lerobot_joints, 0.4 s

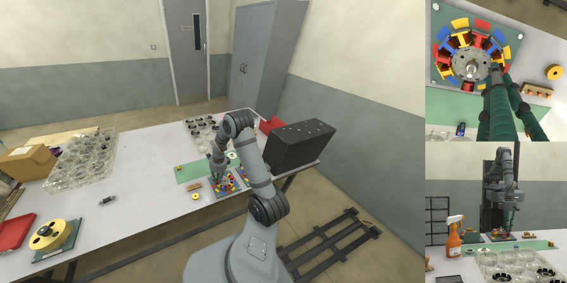R joints 48 -53 40 116 -5 27 116, 501 -85 55, 0 1 -100, -87 49 1, 22. Torso joints 758. Base. Camera 19 137 821, 71 -28 -64, -37 -93 0
{"j1.pos": 48.2, "j2.pos": -53.2, "j3.pos": 40.2, "j4.pos": 116.2, "j5.pos": -5.4, "j6.pos": 27.3, "j7.pos": 116.0, "grip.pos": 17, "t1.pos": 758.4, "forward.pos": 0.0, "left.pos": 0.0, "turn_left.pos": 0.0}

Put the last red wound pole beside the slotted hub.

{"j1.pos": 48.1, "j2.pos": -53.1, "j3.pos": 40.3, "j4.pos": 116.2, "j5.pos": -5.6, "j6.pos": 27.3, "j7.pos": 116.2, "grip.pos": 29, "t1.pos": 758.4, "forward.pos": 0.0, "left.pos": 0.0, "turn_left.pos": 0.0}
